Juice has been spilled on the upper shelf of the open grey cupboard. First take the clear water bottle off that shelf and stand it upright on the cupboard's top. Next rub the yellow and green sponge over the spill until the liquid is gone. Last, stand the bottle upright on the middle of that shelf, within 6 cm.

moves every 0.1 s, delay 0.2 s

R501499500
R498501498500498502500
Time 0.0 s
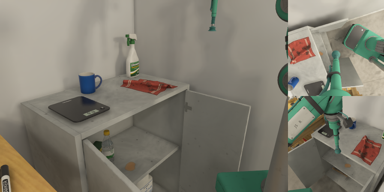C521 R570514469501600501567500426040e607492397

R494505498502496504500
R490508500504494506500
R486510500505491508500
R484512500505489509500
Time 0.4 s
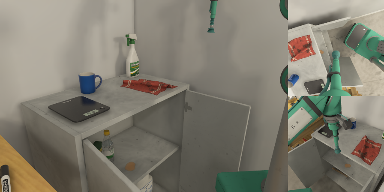C521 R568517468495600503571506430040e609490393

R483513500506489510500
R482514500507489510500
R483513499507488510500
R482513499506488511500
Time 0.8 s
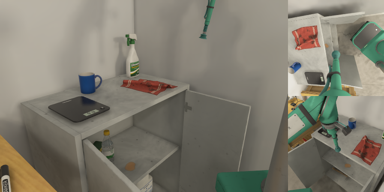C521 R560523468480598510580522444040e614489383

R482514500506489511500
R482514500506489510500
R482513499506488510500
R482513499506488510500
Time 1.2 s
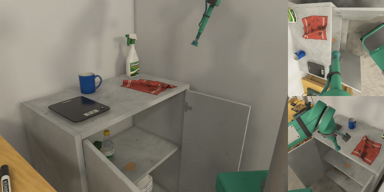C521 R551530468464592513584538461040e618489375

R483514500506488510500
R483514500506489511500
R482514500506489511500
R482514499506488510500
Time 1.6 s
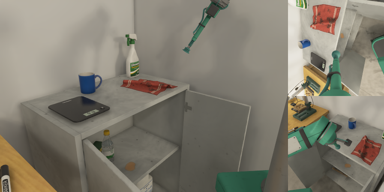C521 R543537468447584513582554481040e620490371

R482514499506488510500
R483513500506489510500
R483514500505489510500
R483514500505489510500
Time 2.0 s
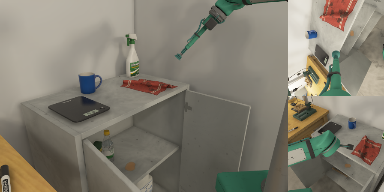C521 R535543467434574509575567500040e620490371

R484512500505490509500
R487510500505492508500
R490508500504493506500
R495504500502496504500
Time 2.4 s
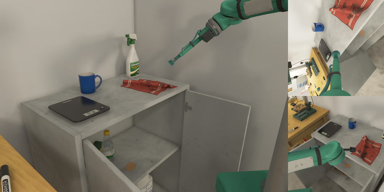C521 R528549467423564503564575516040e619491375

hold
hold
hold
hold
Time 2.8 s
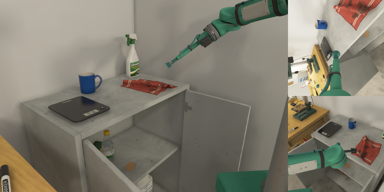C521 R526550467421561502560577520040e618491376

R500500500
R500503500e500503500
R500507500e500508500
R501511500e500512500
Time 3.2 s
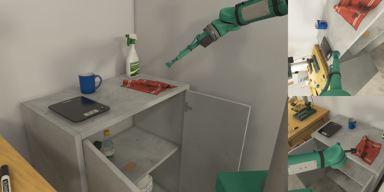C521 R526551467421562502561577520040e618492376

R501514500e500515500
R501517500e500518500
R500520500e500520500
R500523500e500520500
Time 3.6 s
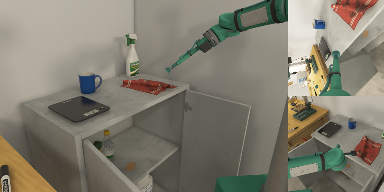C521 R526558467421562501561577520040e618498376

R500523500e500520500
R501520500e500520500
R501519500e500520500
R501519500e500520500
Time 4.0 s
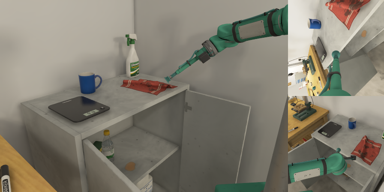C521 R526568467421561501561577520040e618507376

R500519500e500520500
R500518500e500520500
R501519500e500520500
R501518500e500520500
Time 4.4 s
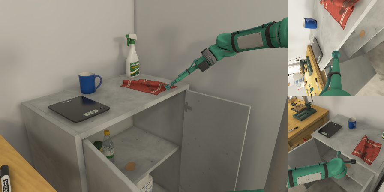C521 R526577467421561502561577520040e618516376

R500519500e500520500
R500519500e500520500
R501520499e500520500
R501519500e500519500
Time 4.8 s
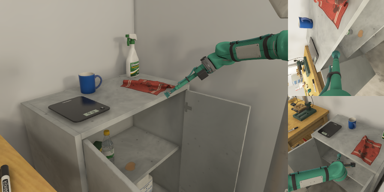C521 R526586467421562502561577520040e618526376

R500519500e500519500
R500518500e500519500
R501518500e500519500
R501518500e500519500
